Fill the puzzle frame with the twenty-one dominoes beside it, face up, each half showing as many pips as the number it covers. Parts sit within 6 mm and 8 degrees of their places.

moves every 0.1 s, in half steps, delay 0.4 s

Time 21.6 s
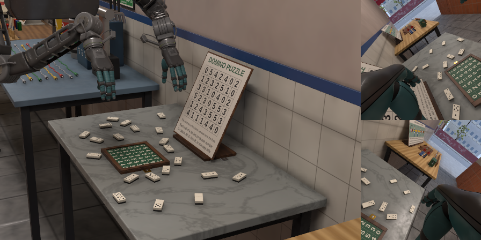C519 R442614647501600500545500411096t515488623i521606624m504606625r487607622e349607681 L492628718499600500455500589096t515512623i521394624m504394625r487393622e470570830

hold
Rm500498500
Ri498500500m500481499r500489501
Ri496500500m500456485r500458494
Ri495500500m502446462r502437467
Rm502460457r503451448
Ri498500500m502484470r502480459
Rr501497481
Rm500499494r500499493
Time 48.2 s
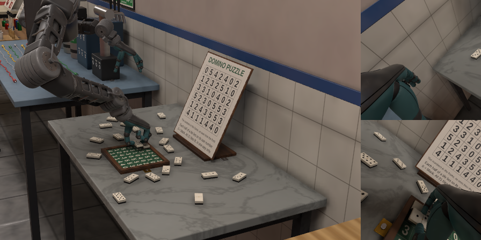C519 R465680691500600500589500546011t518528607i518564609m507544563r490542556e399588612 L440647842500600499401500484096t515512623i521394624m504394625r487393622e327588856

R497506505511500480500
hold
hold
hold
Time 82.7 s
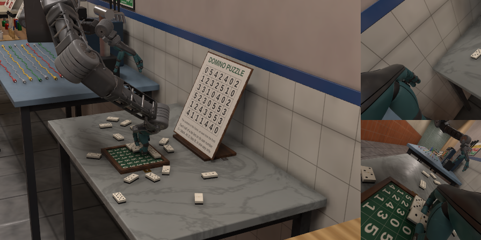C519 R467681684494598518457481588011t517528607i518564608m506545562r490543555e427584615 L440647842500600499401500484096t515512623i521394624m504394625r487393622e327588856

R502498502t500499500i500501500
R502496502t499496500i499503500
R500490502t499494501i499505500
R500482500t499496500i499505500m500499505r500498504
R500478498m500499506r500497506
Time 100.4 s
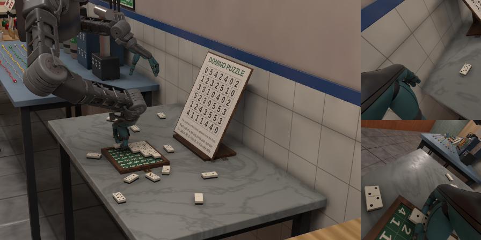C519 R450680689504600498453503588011t518528607i518564608m506545563r490543556e403594615 L459647828500600499400500506096t515512623i521394624m504394625r487393622e351588865

hold
hold
R502498502t499504498i501494498
Rt500501499i501498499
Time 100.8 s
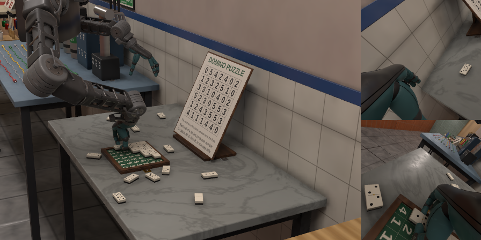C519 R450681689504600498453503588011t518528607i518564608m506545563r490543556e403595615 L459647828500600499400500505096t515512623i521394624m504394625r487393622e351588865

R502496502t500499500i500501500
R502494502t500496501i500503500
R502488502t499494500i499505500
R500484500t499496500i499506500m500499505r500498504
R495476495498504500500t499499499i499504499m500498507r500497506
R488472492500510500500i500501499m500499507r500498507
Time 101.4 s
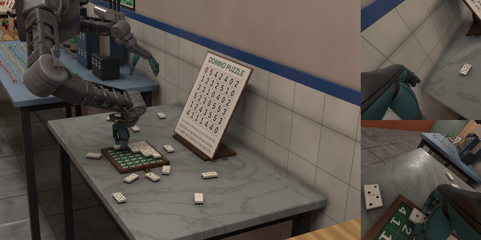C519 R450681689504600499453503588012t518528607i518565608m506545563r490543556e403595615 L459647828500600499400500505096t515512623i521394624m504394625r487393622e351588865

R476476482500524502500m500500506r500500506
R462480470500536502500
R446488459502548502500r500500502
R439496452503558504500m500500501r500500501
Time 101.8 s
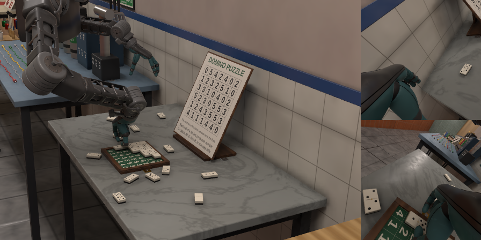C519 R449677689504600498455504589019t517523607i517570608m506543569r490540561e403593614 L459647828500600499400500505096t515512623i521394624m504394625r487393622e351588865

R441506454503556504500
R450512460502548502500
R463520472502536500500
R474524480502524500500
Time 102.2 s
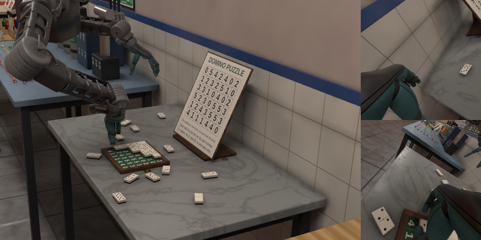C519 R440673682502600498484502599018t517523606i517570607m506543573r490540565e394580607 L459647828500600499400500506096t515512623i521394624m504394625r487393622e351588865

R488524490502512500500
R497520496
R500512502
hold
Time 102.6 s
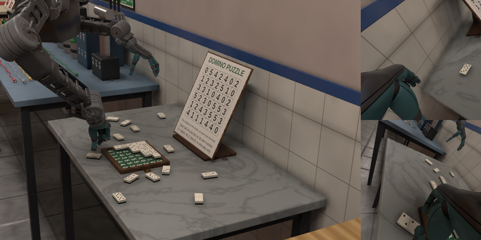C519 R430677674500600499517501599018t517523606i517570607m506543574r490540566e387565602 L459647828500600499400500506096t515512623i521394624m504394625r487393622e351588865

hold
hold
R495506505
R489514508
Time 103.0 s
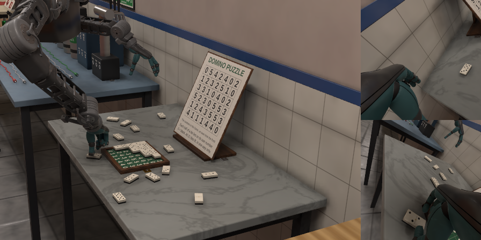C519 R429680674500600500520500598018t517523606i517570607m506543574r490540566e387567602 L459647828500600499400500505096t515512623i521394624m504394625r487393622e351588865

R491520506
R498522502
R500514500
R500504500
hold
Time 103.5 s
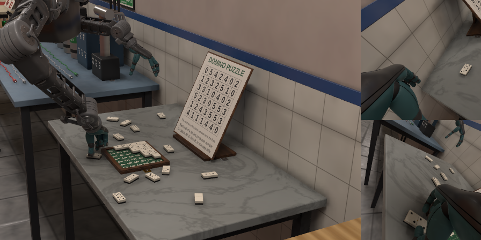C519 R428682674500600500520500598018t517523606i517570607m506543574r490540566e386568603 L459647828500600499400500505096t515512623i521394624m504394625r487393622e351588865

hold
Rt500506500i500494500
Rt500512500i501488500
hold
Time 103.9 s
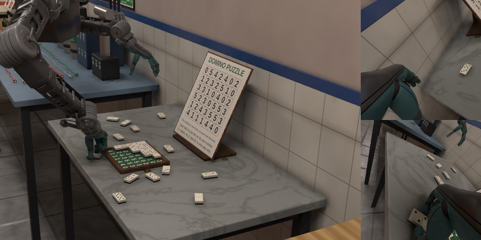C519 R428685675500600500520500598018t517523606i517570607m506543574r490540566e386571603 L459647828500600499400500505096t515512623i521394624m504394625r487393622e351588865

Rt500504500i500500499
Rt501499498i501498498
Rt501501497i501495497m500500497r500500497
Rt500502497i501493497
R500496500m500500497r500500497
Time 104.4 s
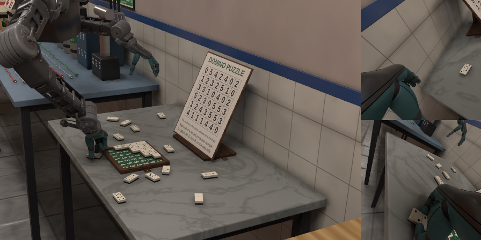C519 R428684675500600500520500598010t517529608i517564609m506543574r490540566e386571603 L459647828500600499400500505096t515512623i521394624m504394625r487393622e351588865

R500488500t500506498i501492497m500500497r500500497
R504470501500496500500m500500497
R513454504500490500500m500500497r500500497
R530454509500478500500m500500497r500501497
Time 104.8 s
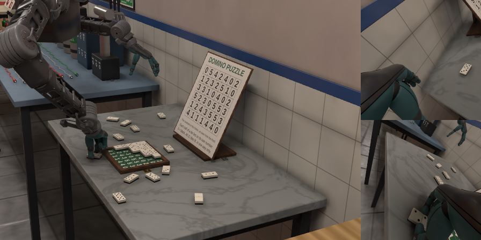C519 R428685675500600500520500598010t518528606i518564608m506543572r490540563e386571603 L459647828500600499400500505096t515512623i521394624m504394625r487393622e351588865

R545464514500466502500
R563478521500452502500m500500497r500501498
R571492524500444500500
R569504524500446500500m500501498r500501498
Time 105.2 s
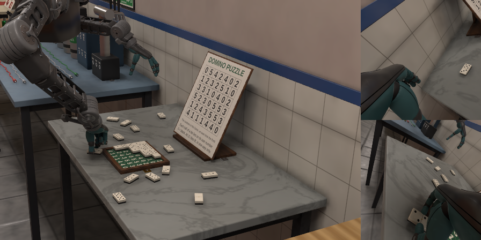C519 R429678675501600500516500599010t518528607i518564608m506543568r490540560e387567602 L459647828500600499400500505096t515512623i521394624m504394625r487393622e351588865

R560510520500452502500
R545514514500464500500
R528516509498478500500
R511510504498490500500
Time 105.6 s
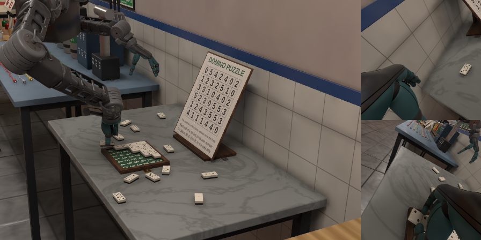C519 R441673679500600500483500598010t518528607i518564608m506543564r490542557e392577605 L459647828500600499400500505096t515512623i521394624m504394625r487393622e351588865

hold
hold
R500500500500500500500
R500502500
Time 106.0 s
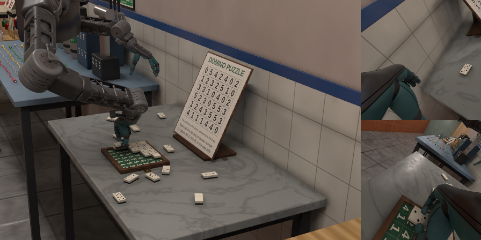C519 R452676682500600500456500590011t518528607i518564608m506544563r490542556e401591613 L459647828500600499400500505096t515512623i521394624m504394625r487393622e351588865

R502506500496500499500
R502510500493500495500
R501512504
R499514504
R501512508
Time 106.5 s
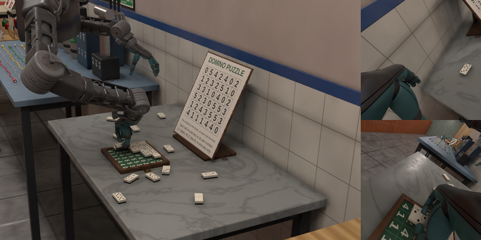C519 R452676683500600500455500589011t518528607i518564608m506544563r490542556e402591613 L459647828500600499400500505096t515512623i521394624m504394625r487393622e351588865

R506508509502500502500
R505506503516498509500
R506504497529498515500
R506504497527500513500
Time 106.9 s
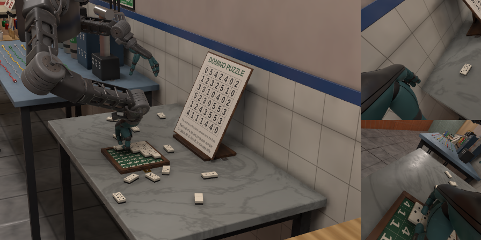C519 R452679683502600497455504589011t518528607i518564608m506544563r490542556e402593614 L459647828500600499400500505096t515512623i521394624m504394625r487393622e351588865

R504504499518502507500
R502502502509502503500
hold
hold
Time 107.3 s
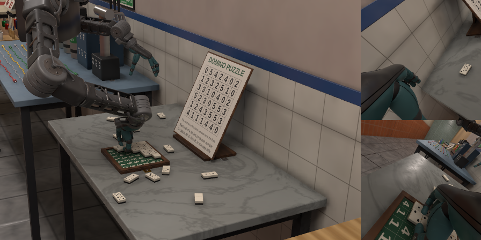C519 R453680684496600508454491588011t518528607i518564608m506544563r490542556e403595616 L459647828500600499400500506096t515512623i521394624m504394625r487393622e351588865

R502500502500500500500t500503499i501496499
Rt500500499i500499500
R502498502t500498500i500502500
R502496502t499495500i499505500
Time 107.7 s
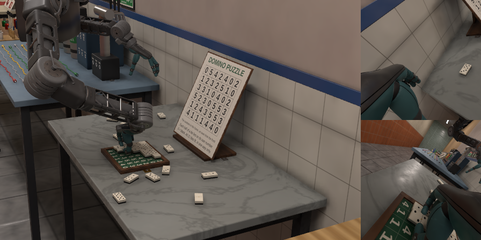C519 R453681684493598516455482588011t518528607i518564608m506544563r490542556e403597617 L459647828500600499400500505096t515512623i521394624m504394625r487393622e351588865

R502490500t499494502i499507500m500499503r500499502
R500482498t499497500m500500506r500499505
R503476493500504500500t500500499i500502500m500499507r500498507
R507476484498510500500m500500506r500498506
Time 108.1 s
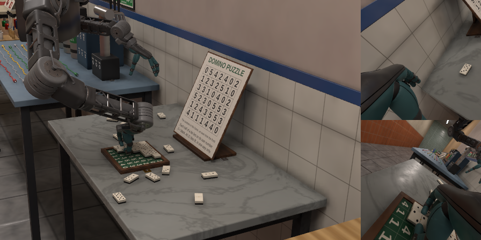C519 R453680684493598516455482588013t518527607i518565608m506544563r490542556e403597617 L459647828500600499400500505096t515512623i521394624m504394625r487393622e351588865

R518478464498526500500t500501499m500500504r500499505
R533482445496542499500m500500503
R543490423494556499500m500500502
R551496410494566499500e472448470
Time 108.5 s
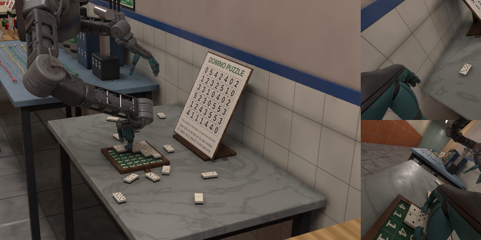C519 R454676683493598516457482589019t517523607i517571608m506543570r490540562e402595615 L459647828500600499400500505096t515512623i521394624m504394625r487393622e351588865

R554500405494570499500
R556500405492572499500
R556502407492572501500
R556502407492570501500
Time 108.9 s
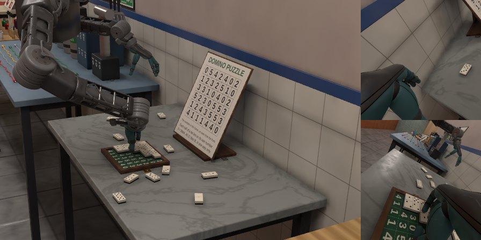C519 R461673669498599514490486598018t517524606i517570608m506543574r490540566e397587610 L459647828500600499400500506096t515512623i521394624m504394625r487393622e351588865

R552508414492564501500
R545514425494556501500
R533520445496542501500
R522522466498528500500
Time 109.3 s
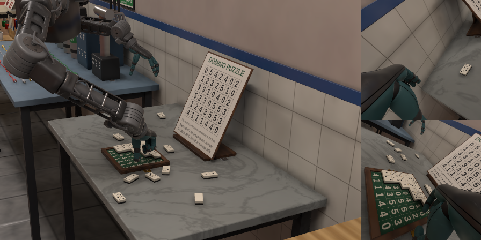C519 R474673648503600508543491590018t517524606i517570608m506543574r490540566e393578606 L459647828500600499400500506096t515512623i521394624m504394625r487393622e351588865

R511522484498514500500
R504520497
R498514502
hold
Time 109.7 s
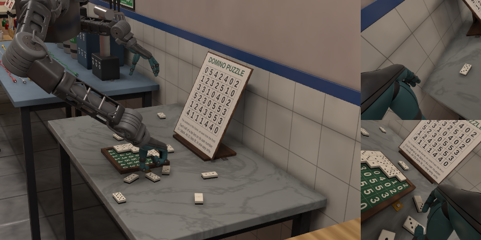C519 R482676633504600504573494568018t517524606i517570608m506543574r490540566e392577605 L459647828500600499400500505096t515512623i521394624m504394625r487393622e351588865

hold
hold
R504506501497500505500
R506514501493500507500
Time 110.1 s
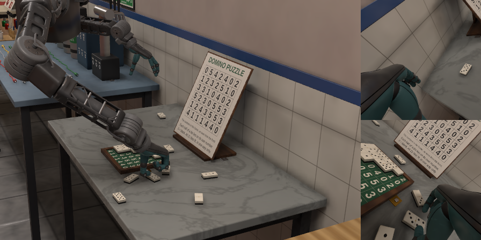C519 R483680632504600503576495565018t517524606i517570608m506543574r490540566e393580606 L459647828500600499400500505096t515512623i521394624m504394625r487393622e351588865

R504518501495500505500
R500520500
R500514498
hold
hold
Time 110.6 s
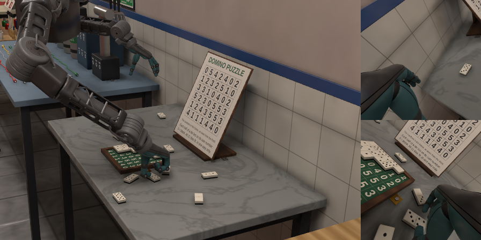C519 R484681632501600501576499565018t517524606i517570608m506543574r490540566e394581607 L459647828500600499400500505096t515512623i521394624m504394625r487393622e351588865

hold
Rt500506500i500494500
Rt500512500i501488500
Ri501489500
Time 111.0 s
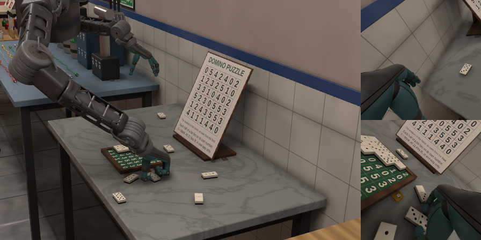C519 R484684632500600500576500565018t517524606i517570608m506543574r490540566e395583608 L459647828500600499400500505096t515512623i521394624m504394625r487393622e351588865

Rt500503500i500499499
Rt500499498i501497497m500500499
Rt500501497i501495496m500500497r500500497
Rt500503497i501494496
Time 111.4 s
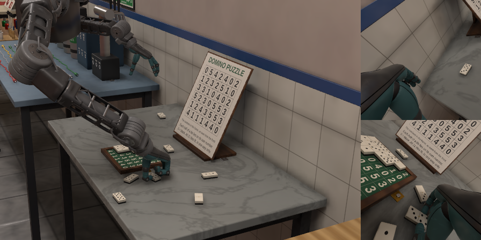C519 R484684632500600500576500565010t517529607i517565609m506543574r490540566e395583608 L459647828500600499400500505096t515512623i521394624m504394625r487393622e351588865

R500496500t501504498i501495498m500500497r500500497
R500488502t501505498i501492497m500500497r500500497
R497468505500504500500m500500497e498464486
R494454509500512500500m500500497r500500497
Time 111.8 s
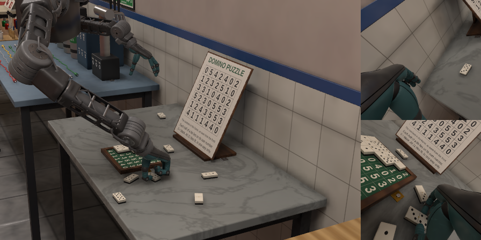C519 R484684632500600500576500565011t517528606i518564608m506543572r490540564e395583608 L459647828500600499400500505096t515512623i521394624m504394625r487393622e351588865

R490462512498520502500
R485476519500524502500m500500497r500501497
R482482526500526500500
R482484526500528500500m500500497
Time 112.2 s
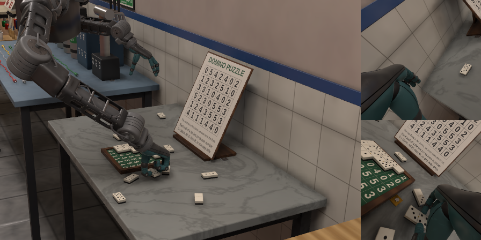C519 R484679633500600500577500563010t518528607i518564608m506543568r490540560e395580606 L459647828500600499400500505096t515512623i521394624m504394625r487393622e351588865

R484490523500528500500t499506497m500501498r500501499
R484496523500526500500e482502499
R484498525502526500500e478512502
R484500523500528500500m500501499r500501499
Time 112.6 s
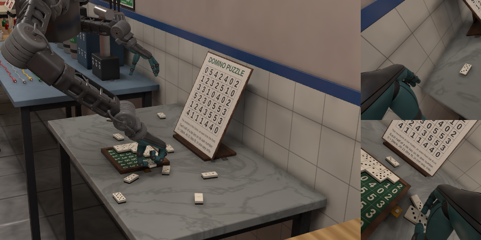C519 R480674637499600499588501548010t518528607i518564608m506543565r490541557e393570603 L459647828500600499400500505096t515512623i521394624m504394625r487393622e351588865

R488498523500528498500
R484498525500530498500
R473500539500546500500
R463500555500564500500
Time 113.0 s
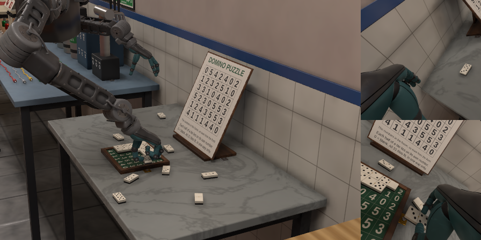C519 R476673642499600500595501530011t518528607i517564608m506544563r490542556e389569603 L459647828500600499400500505096t515512623i521394624m504394625r487393622e351588865

R457498565498574498500
R455498567498580498500
R453500569498582498500
R452502570498580500500
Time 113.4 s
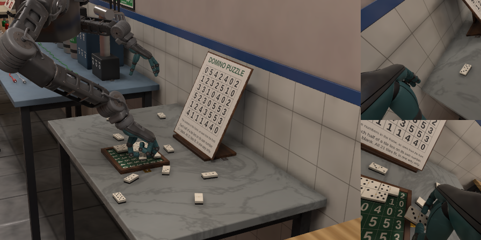C519 R471673649499600501600501500011t518529607i517564608m506545563r490543556e385574604 L459647828500600499400500505096t515512623i521394624m504394625r487393622e351588865

R455504567500574500500e475610600
R460508560500566500500e487590598
R470514546498550500500e494566582
R479520532498534502500
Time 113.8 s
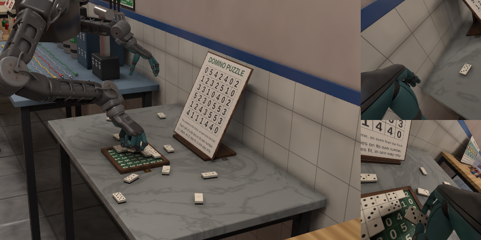C519 R462673663500600500582500443011t518529607i518564608m506545563r490543556e375596616 L459647828500600499400500505096t515512623i521394624m504394625r487393622e351588865

R489514516500518502500
R497506507
hold
R500500500498500500500
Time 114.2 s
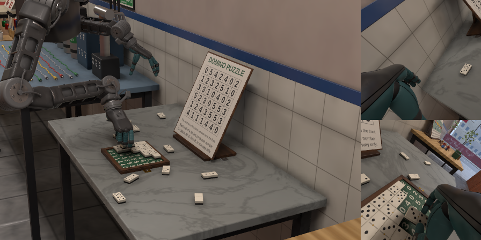C519 R454675675501600500550500413011t517529606i518564608m506545563r490543556e371615635 L459647828500600499400500505096t515512623i521394624m504394625r487393622e351588865

hold
hold
R497508492508502499500
R492516487512504500500
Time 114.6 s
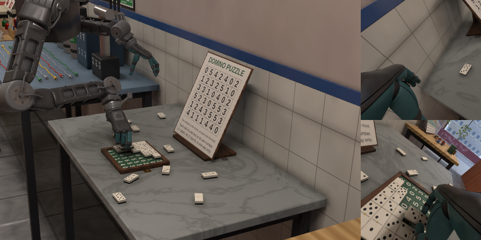C519 R453676676500600500545500411011t517529607i518564608m506545563r490543556e371618640 L459647828500600499400500505096t515512623i521394624m504394625r487393622e351588865

R492518489508504501500
R500514498504502499500
R504510509
R502508514502500502500
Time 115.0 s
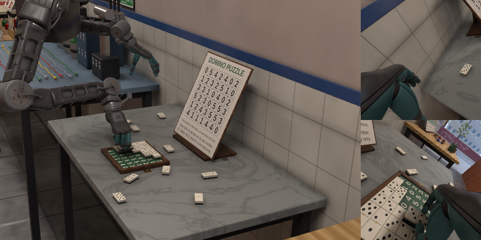C519 R452677675501600503544503410011t517529607i518564608m506545563r490543556e370618639 L459647828500600499400500505096t515512623i521394624m504394625r487393622e351588865

R503506506516500507500
R503506495529500515500
R501504496527500513500
R502502498518500509500
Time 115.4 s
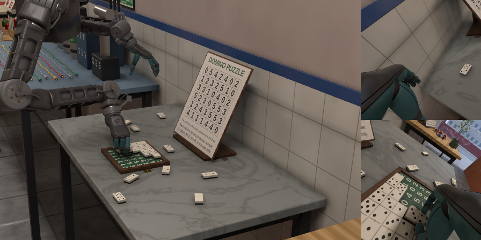C519 R452680676500600506543506410011t517529607i517564608m506545563r490543556e369617639 L459647828500600499400500505096t515512623i521394624m504394625r487393622e351588865

hold
hold
hold
R500498500t500502499i501496499
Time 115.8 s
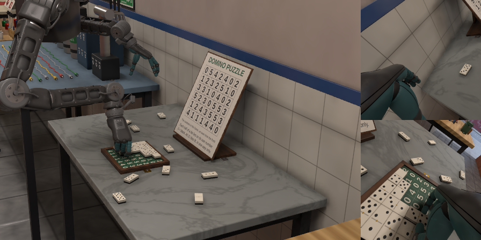C519 R452681676492597523542524412011t517529606i517564608m506545563r490543556e368616638 L459647828500600499400500506096t515512623i521394624m504394625r487393622e351588865

Rt501500500i500500501
R500498500t500498500i500502500
R500496500t499495500i499504499
R500490500t499494500i499506499m500499503r500499502
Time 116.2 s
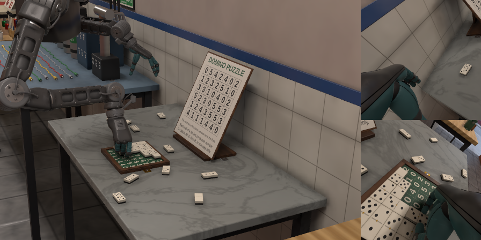C519 R452681676491596525542526413011t517529606i517564608m506545563r490543556e368616637 L459647828500600499400500505096t515512623i521394624m504394625r487393622e351588865

R502482498500498500500t499497500m500499506r500499505e504494489
R505476493500496500500t500499500i500502500r500499506e507492484
R514472485500494500500m500500506r500499506e511490482
R529476468498488498500m500500505r500499505
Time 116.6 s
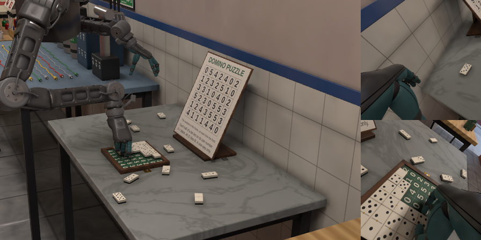C519 R452680676491596525542526413016t517525606i517567608m506545563r490543556e368616637 L459647828500600499400500505096t515512623i521394624m504394625r487393622e351588865

R548480449496480499500m500499505
R564488428493470497500r500500502
R576494415493466495500r500500501
R580498411493464495500
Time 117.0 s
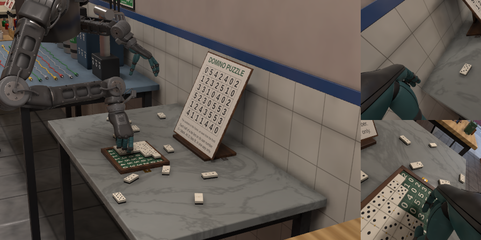C519 R454675674491597524545526415019t517523606i517571608m506544570r490541563e370614634 L459647828500600499400500505096t515512623i521394624m504394625r487393622e351588865

R579500409493464495500
R579500409493464495500e538460463
R579500409495462493500
R579500409495462493500
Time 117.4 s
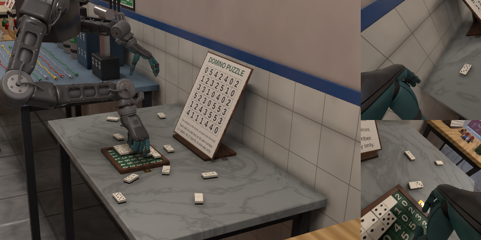C519 R468673657488598517564521426018t517523607i517571608m506543574r490541566e376609626 L459647828500600499400500506096t515512623i521394624m504394625r487393622e351588865

R580500411495464493500
R580500411496464491500
R577500409496464491500
R577502407496464491500
